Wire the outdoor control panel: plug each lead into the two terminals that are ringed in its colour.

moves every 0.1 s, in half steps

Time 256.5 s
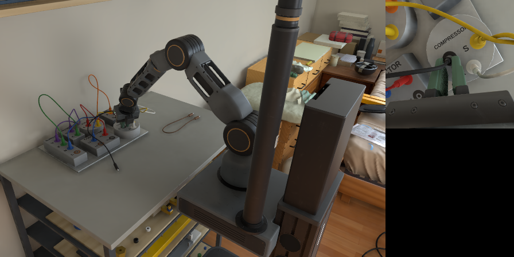C530 R430676553475588542586500551011e495577495

R503514497
R503520497
R504522495
R506522496
R506522496
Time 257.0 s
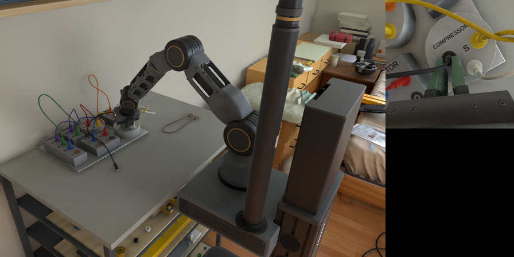C530 R430678553475587542586500551011e494577496

R506526496
R506528496
R506530496
R506532496
hold
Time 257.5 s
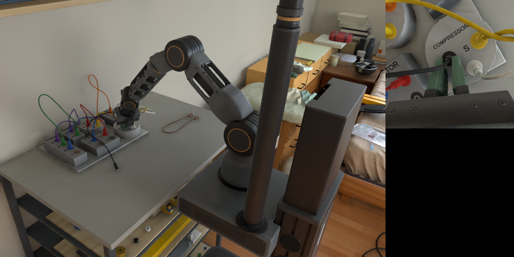C530 R430678553474586543586501551011e494577496

hold
hold
R505514498497500497500
R503502499501500498500
R502496501
R500494500
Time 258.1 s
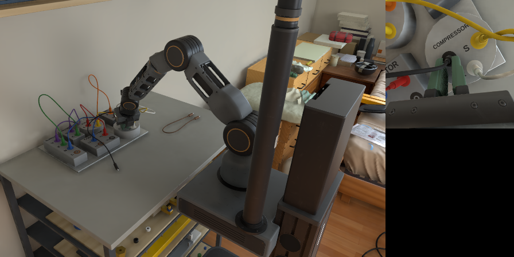C530 R430678553474586543586500551011e494577495

hold
hold
R500500500
hold
hold
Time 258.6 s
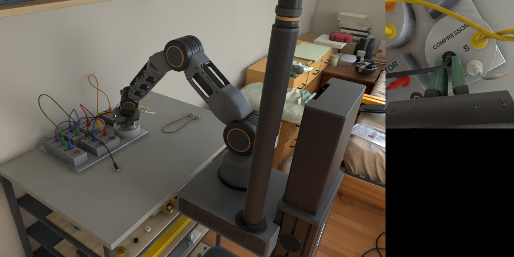C530 R430678553475586543586500551011e494577496

hold
R500500500500500500510
R500500500500500500509
hold
hold
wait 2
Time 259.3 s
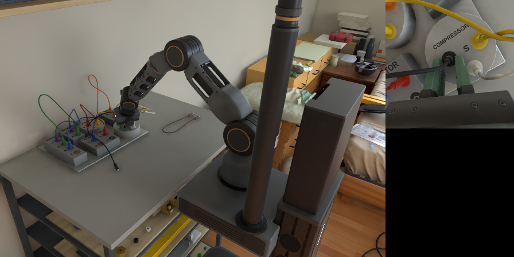C530 R430678553475586543586500551020e494577496

R503494499
R505480493
R504464480
R500454457495500496500
R498452436485498489511
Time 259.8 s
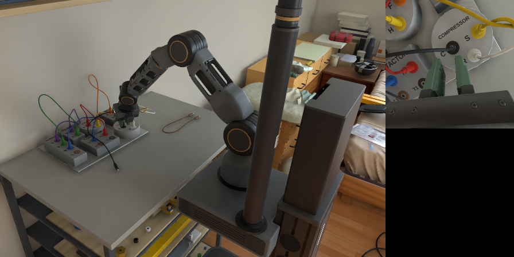C530 R431670547476588541586499551020e497572492

R495454418470496479500
R494460404455494468500
R492466395444492462500
R492470393440490458500
R494476394438488457500
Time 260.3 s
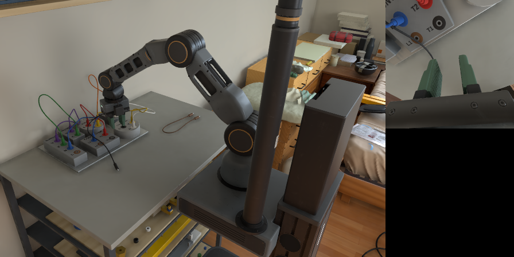C530 R430660521505600500582496557031e495571486

R494486394437488459500
R496510394437490459500
R498538404440492458500
R501566434448492463500
R505578461459494472500
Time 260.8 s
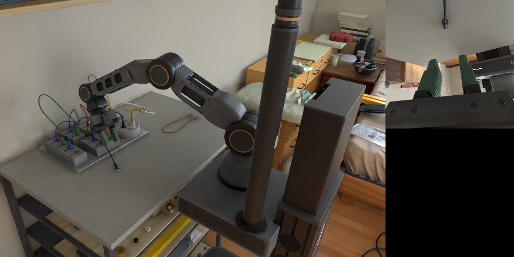C530 R430668499540580455576499565031e481590489

R505566483478496485500
R503544493
R501520498
hold
hold
hold
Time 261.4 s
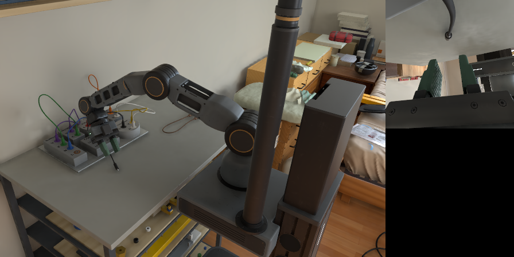C530 R430676497544575451575500566031e477600491

R506526496507510505492
R513552490512520512500
R514556488514522512500
R510544491513518510500
R505526498508510506500
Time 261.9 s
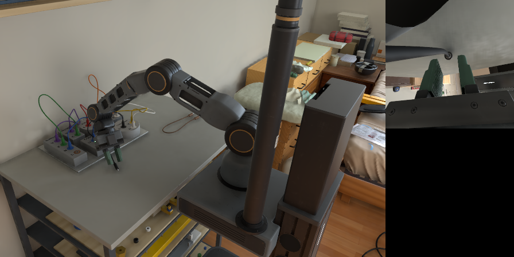C530 R433687495531582453583500555023e479595490

R503510499
hold
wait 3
R500500500500500500477
hold
hold
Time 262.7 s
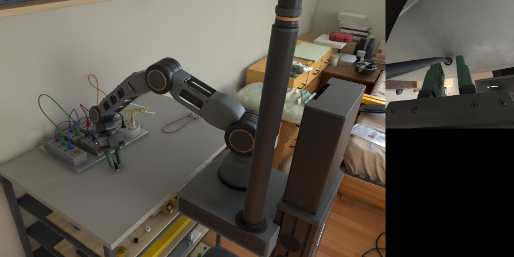C530 R433688495530583453584500554019e479594490

hold
hold
hold
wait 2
R500486500
R499472502502500501500
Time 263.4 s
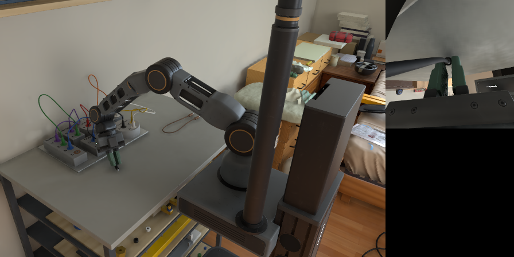C530 R433687495530583453584500554010e479594490

R498450510511496509500
R495434522522492520500
R490430541535488530500
R484442560546484536500
R479460571549482540500
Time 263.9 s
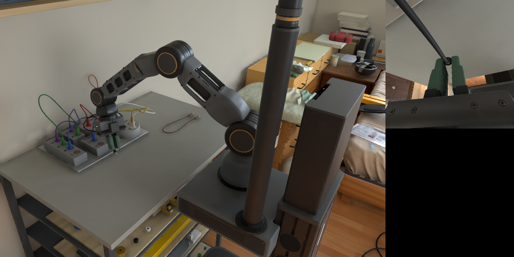C530 R431672503514596477579503561010e488578486

R477472577550482542500
R477480581550484542500
R475486587550484542500
R475496587544486535500
R477506581533488529500
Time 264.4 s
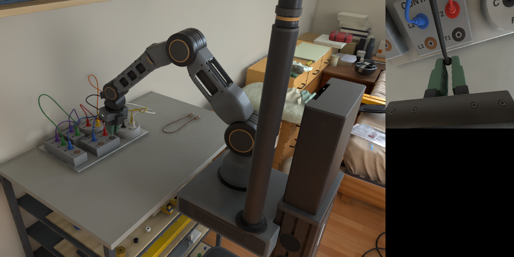C530 R424667525478596518568501574010e496569485

R486518555519492517500
R496524526508498506500
R500518506
hold
hold
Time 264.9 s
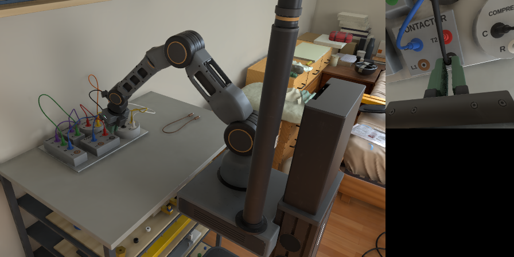C530 R422671532470592526565500576010e495572487

R500500500
hold
hold
R500512500
R501524503
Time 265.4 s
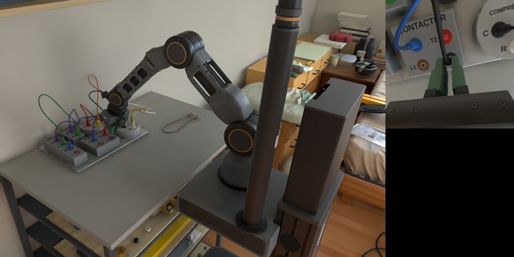C530 R422673532471592526565500576010e494572488

R499524502
R500516500
R500510500
R503508499
R506506496
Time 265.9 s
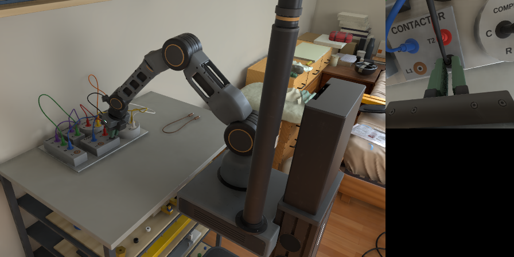C530 R422676532470592526565500576010e493574488

R510506491500500500500
R510506491
hold
hold
hold
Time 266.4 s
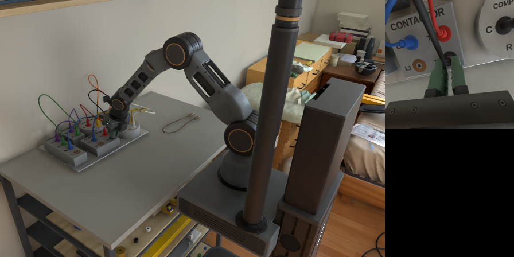C530 R423676531469592526565500576010e494573488

hold
hold
hold
R505512498
R505516498
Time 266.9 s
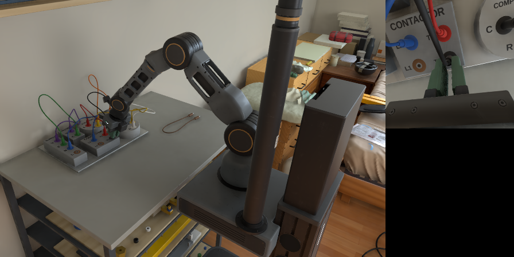C530 R423676531469591526565500576010e494573488

R505520498
R505524498
R507526499
R507524499
R507524499
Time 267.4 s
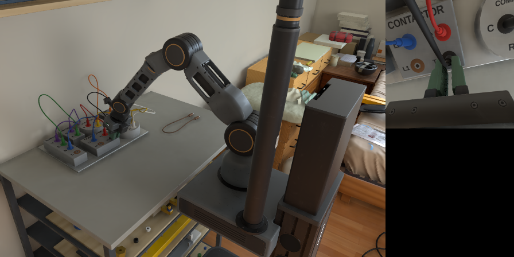C530 R423678531468591527565500576010e493574488

R505528498
R505530498
hold
R507530499
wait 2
R503514499497500497500
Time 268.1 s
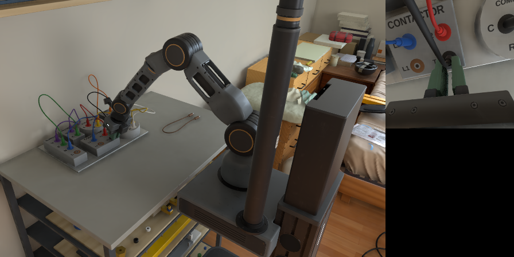C530 R423678531467590528565500576010e493574488

R500502500500500500500
R499498502
R499494502
R499494502502502501500
hold
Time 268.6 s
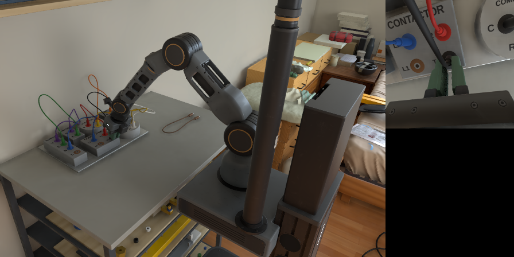C530 R423678531468591528565500576010e493573488

hold
hold
R500500500500500500500
hold
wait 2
R500500500500500500510
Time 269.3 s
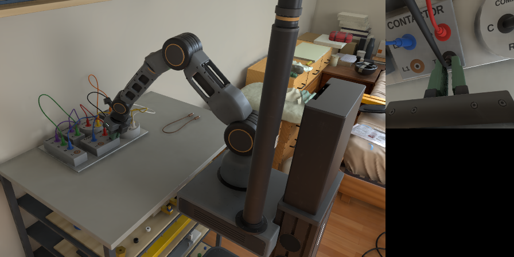C530 R423678531468591528565500576010e493573488

hold
hold
hold
hold
hold
R503494499
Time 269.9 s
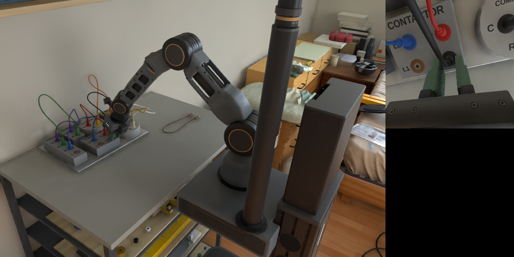C530 R423678531468591528565500576020e493573488

R503480497502500501500
R508458497
R516432492
R530412491499496497511
R555400492499490487500
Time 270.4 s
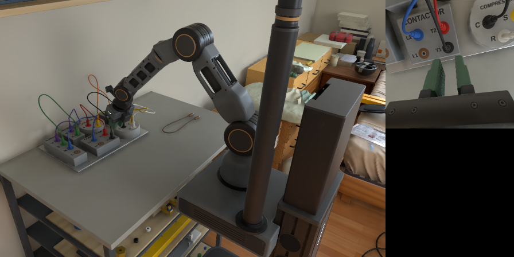C530 R428662529468591528564499577020e501565484

R581408499501482477500
R605428507502472464500
R622454518501466455500
R632478531501460446500
R631498543502456442500
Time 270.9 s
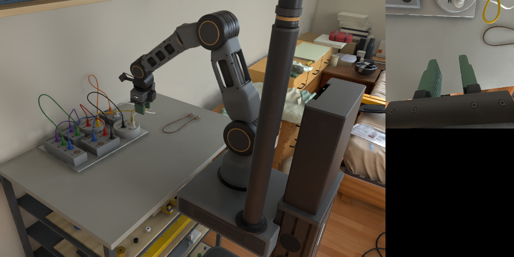C530 R458648534496597524535479591031e518555479

R620512556502456442500
R607522570501456440500
R598530582502454438500
R584536589503454441500
R575540596503454441500
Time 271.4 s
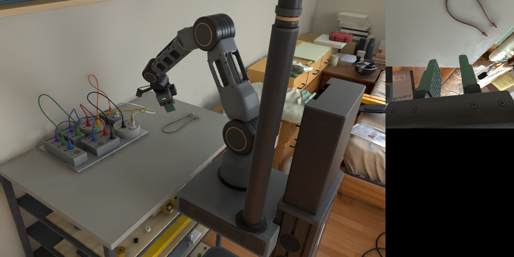C530 R483654553533588533482472594031e516558488

R568544602503454441500
R563550608503454441500
R560552611504456443500
R559556613504460448500
R555556607503464456500
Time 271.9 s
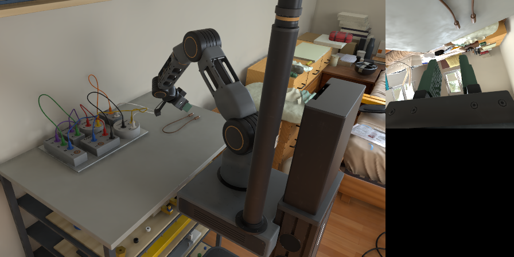C530 R499667582556565552438490578031e508573506

R549556592501472466500
R539550573501482477500
R526540547501490487500
R514528523
hold
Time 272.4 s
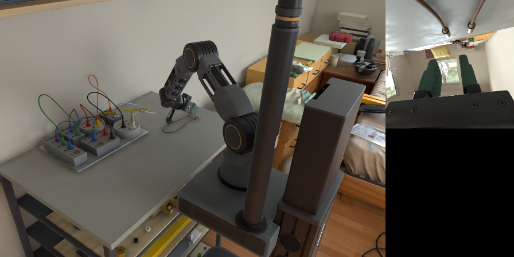C530 R506677595558556559429500570031e508586517

hold
R500502500
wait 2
R508518508501500498492
R514536514
R514544519
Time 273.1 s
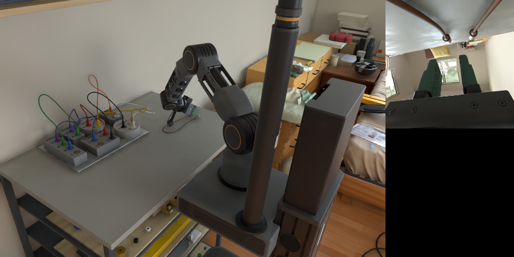C530 R507681597558556559429500570031e508590519

R511538515
R510532513500498500500
R509526510
hold
R502506501
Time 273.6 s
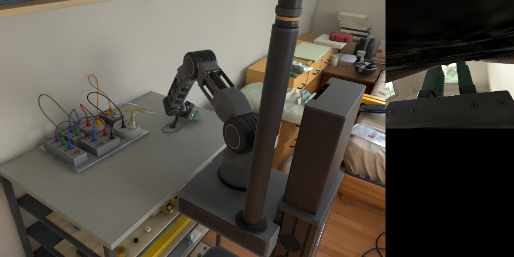C530 R510689600558556560428500570023e508596523

R500502500
hold
R500502500500500500477
hold
hold
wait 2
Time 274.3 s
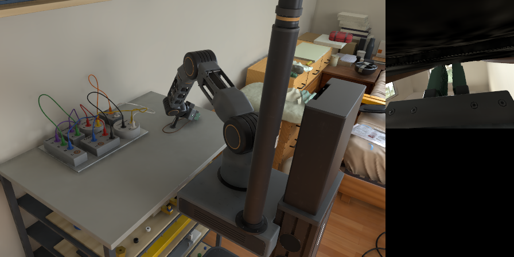C530 R510689600558555560428500570011e508596523

hold
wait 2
R498488499
R495474491501500503500
R482458465502500505500
R468452435502502510500
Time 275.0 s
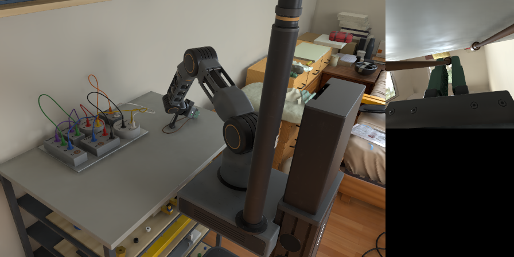C530 R508684597557556560428498570010e508591520

R454452407505506515500
R447458392507510520500
R445464382509512525500
R442468379509516530500
R440470378512518533500
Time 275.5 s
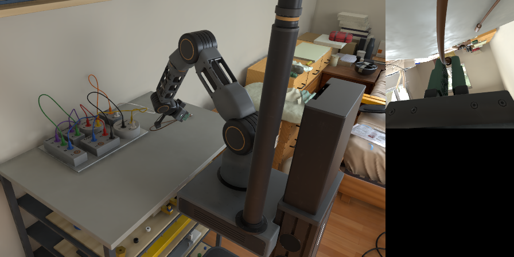C530 R495673569550563560436480574010e505573502

R442472379513522536500
R442474379514524538500
R442474379515526541500
R438474377514528545500
R438472377512528548500
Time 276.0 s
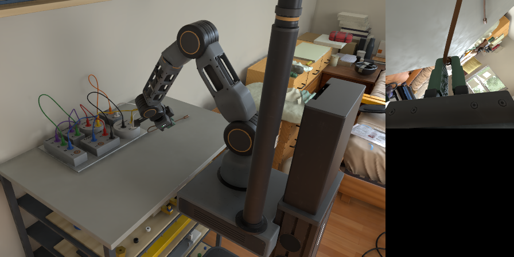C530 R480666537539571559466451580010e505562483

R437474381510530550500
R432476383509532551500
R421478387506534552500
R410480393504538554500
R396486407499542554500
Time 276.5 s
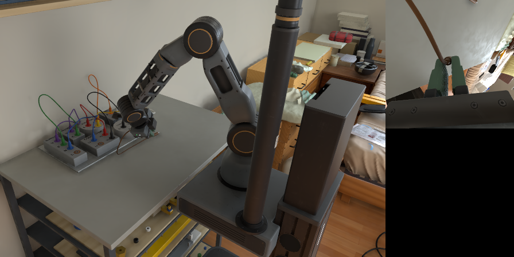C530 R461660507521580556516440579010e507557468

R382492425497546555500
R373500452493552553500
R367506477492556551500
R365514503491558548500
R366518520491558548500
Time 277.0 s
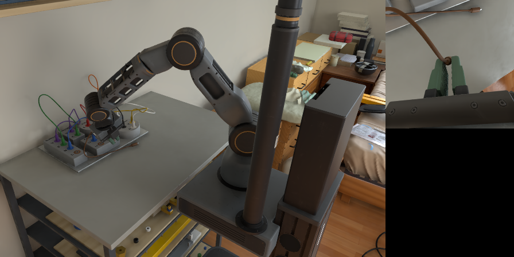C530 R429660496507589546572464559010e494566466

R367522529490554546500
R368526532491550544500
R385532528494540536500
R406534524494528530500
R441534517497514518500
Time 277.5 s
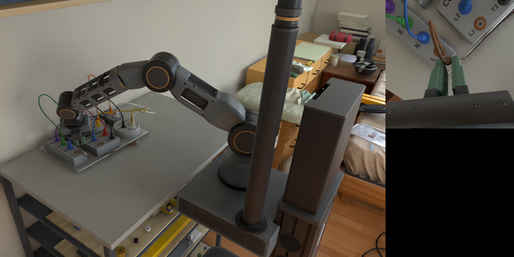C530 R398667502493592539597496526010e478586471

R470530509499506508500
R490518504
R497506501
hold
hold
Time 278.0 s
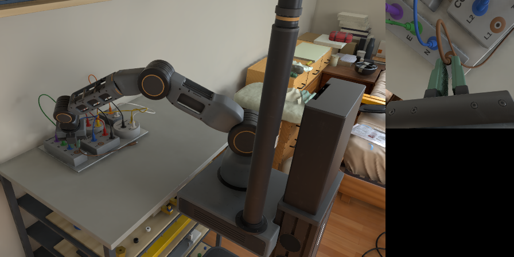C530 R394671504491592538597500523010e475590472

R500514500
R500524500
R500524500
R500516500
R500510500
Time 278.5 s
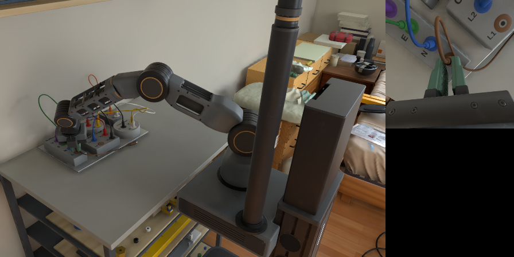C530 R394676504491592538597500523010e474593472

R500510500
R502508494
R503508488
hold
hold
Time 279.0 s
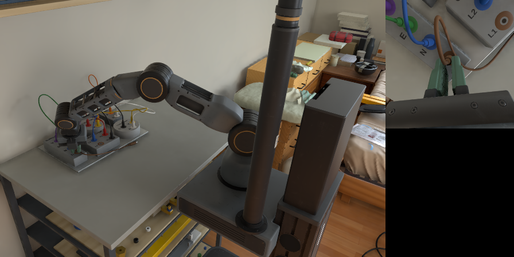C530 R394676503490591539597500523010e474592471

hold
R502508496
R502514496
R503518497
R504522495
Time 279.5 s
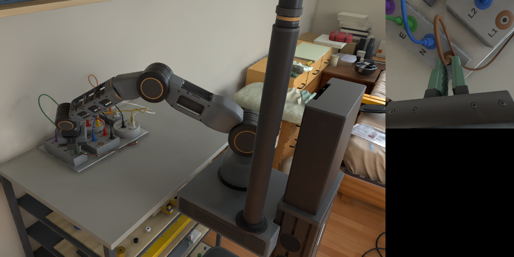C530 R395677503490591540597501523010e474593471

R506526496
R506528496
R505530498
R505530498
R507530499
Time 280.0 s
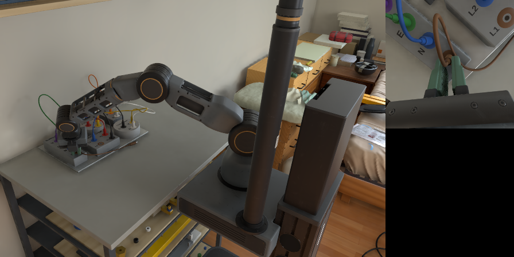C530 R395678502489591540597501523010e474593471

R507526499
R507528499
R507530499
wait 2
R502514501500502496500
R500500500503502497500
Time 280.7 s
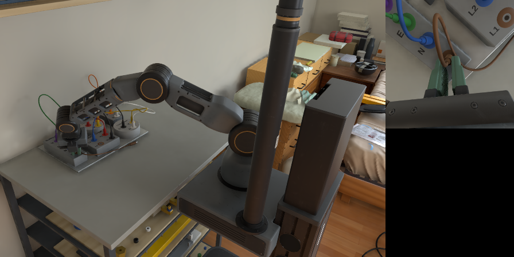C530 R395678502490590541597500523010e474593471

R499496502
R500492500
hold
hold
R500500500500500500500
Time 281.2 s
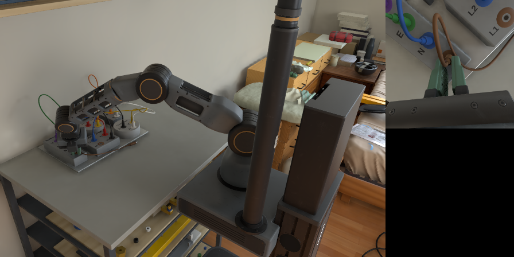C530 R395678502490591541597500523010e474593471

hold
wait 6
R500500500500500500510
hold
hold
hold
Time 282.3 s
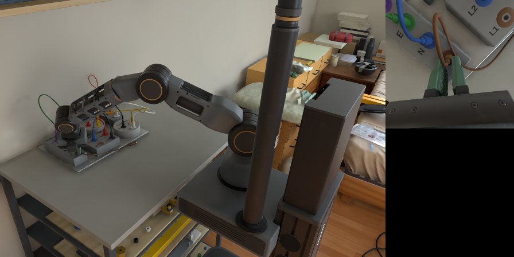C530 R395678502490591541597500523015e474593471

hold
hold
R500496500
R501482498502500501500
R505460498502496501500
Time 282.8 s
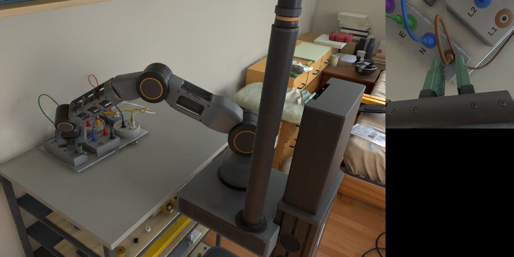C530 R395676502490590542597500523020e474592471

R517434496498486499500
R530420500496474498511
R555422508494454498500
R574436515493436495500
R583454524496426494500
